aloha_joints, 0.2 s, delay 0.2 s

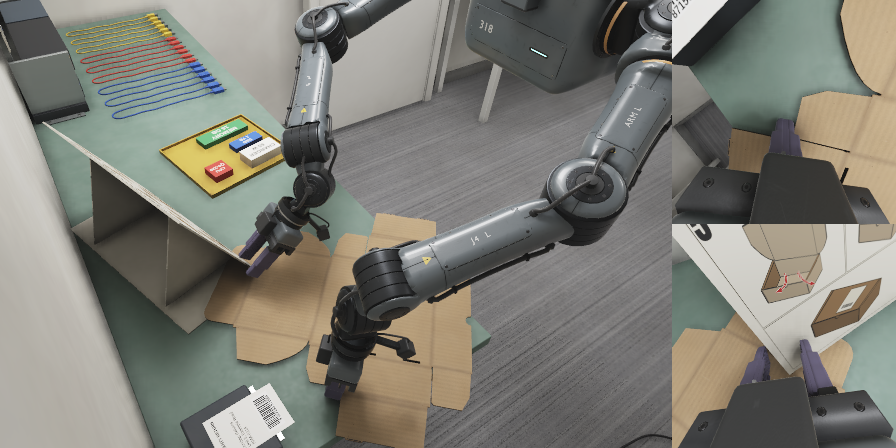R joints 67 11 -94 66 -42 -52 133, 662 -46 870, 66 -10 -74, -15 -99 0, 41. L joints 67 24 -80 45 -62 -18 60, 658 260 835, 22 0 -98, -67 -72 -15, 0. Torso joints 470. Base. Camera 892 578 1622, -41 -59 -70, -84 55 3
[1.170, 0.417, -1.401, 0.792, -1.088, -0.320, 1.054, 0.00, 1.169, 0.199, -1.640, 1.159, -0.734, -0.900, 2.325, 0.43, 0.470, 0.000, 0.000, 0.000]

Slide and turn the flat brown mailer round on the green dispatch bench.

[1.159, 0.444, -1.381, 0.827, -1.127, -0.324, 1.098, 0.00, 1.169, 0.153, -1.634, 1.068, -0.709, -0.865, 2.293, 0.43, 0.470, 0.000, 0.000, -0.001]
